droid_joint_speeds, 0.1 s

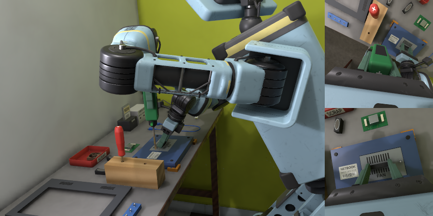R joints 74 23 -70 118 25 -101 -106, 471 -66 44, 50 0 -87, 2 -100 2, 49. L joints 129 32 -85 113 -76 98 98, 425 109 259, 0 1 -100, 27 -96 -1, 42. Torso joints 407. Base. Camera 7 1003 520, 38 -89 -27, -93 -37 -9

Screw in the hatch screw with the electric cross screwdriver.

[0.00, -0.01, -0.01, -0.02, -0.01, 0.01, 0.00, 0.46, 0.00, 0.00, 0.00, 0.00, 0.00, 0.00, 0.00, 0.71, 0.000, 0.000, 0.000, 0.00]
